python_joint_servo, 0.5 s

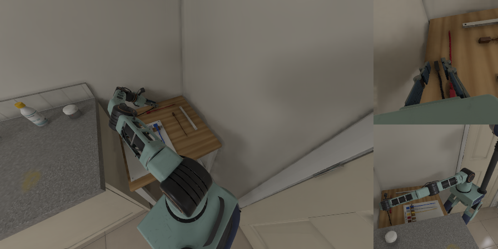R joints 2 88 -51 34 5 64 91, 664 -375 36, -12 -71 -69, -99 17 0, 36. Torso joints 278. Base. Camera -31 74 691, 41 -51 -76, -78 -63 0
arm.servo_j([0.028, 1.538, -0.894, 0.590, 0.096, 1.110, 1.595])
arm.gripper.move(0.036)
torso.move(0.278)
base.move(0.000, 0.000, 0.000)

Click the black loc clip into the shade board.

arm.servo_j([0.033, 1.541, -0.889, 0.588, 0.100, 1.103, 1.597])
